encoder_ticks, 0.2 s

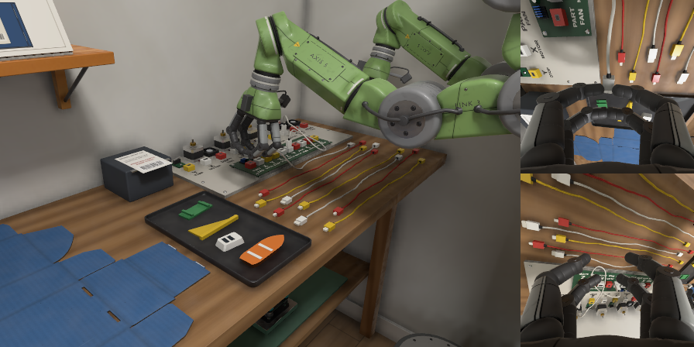R joints 2 -36 88 67 79 -148 -43, 449 -137 129, 11 29 -95, -34 91 24, 49, tips 18 -31 147, 18 33 147, -18 21 147, -18 -18 147. L joints 1 -20 80 56 42 -137 44, 512 244 101, 14 16 -98, -99 6 -13, 9, tips 18 13 130, 18 -12 131, -18 -6 130, -18 6 130. Torso joints 654. Base. Camera -28 831 416, 60 -69 -41, -75 -66 1
2073,1643,3049,2812,2943,367,1556,49,18,-31,147,18,33,147,-18,21,147,-18,-18,147,2061,1819,2960,2680,2529,494,2547,9,18,13,130,18,-12,131,-18,-6,130,-18,6,130,654,0,0,2048

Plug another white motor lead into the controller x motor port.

2071,1714,3031,2780,3010,357,1600,49,18,-31,147,18,33,147,-18,21,147,-18,-18,147,2083,1779,3006,2696,2665,527,2552,0,18,6,126,18,-2,126,-18,3,125,-18,-3,125,652,0,0,2048
